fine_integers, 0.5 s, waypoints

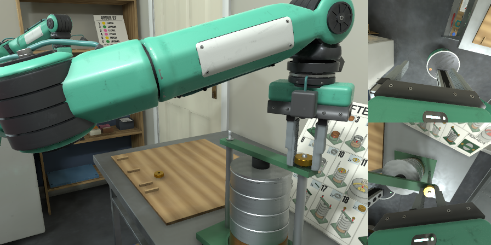R 554 -709 232, 0 0 -100, 45 -89 0, 26. L 389 307 275, 0 0 -100, 0 -100 0, 110. Base. Camera 164 -1005 419, 49 83 -26, 86 -51 -2
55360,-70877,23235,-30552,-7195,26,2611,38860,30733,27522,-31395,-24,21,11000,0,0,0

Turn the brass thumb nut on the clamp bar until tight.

55720,-70835,23275,-29968,9378,-84,11,38957,30735,27476,-31402,-24,19,11000,20,-2,12
